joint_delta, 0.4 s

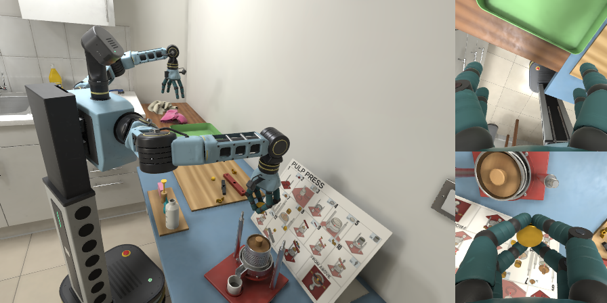R joints 62 123 -64 93 -74 91 62, 224 -640 1012, 0 1 -100, -1 100 1, 0, tips 20 -7 130, 19 8 130, -19 7 131, -19 -11 130. L joints 120 32 -101 69 -68 104 -53, 536 198 1132, 0 0 -100, 0 -100 0, 112, tips 19 66 131, 19 -66 131, -19 -66 131, -19 66 131. Torso joints 660. Base. Camera -354 -947 1508, 70 56 -45, 66 -75 10

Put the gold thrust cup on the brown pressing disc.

R534532391425491449414500t498511495i500485492m500481490r500516493 L499500499499499499499500 B500500500
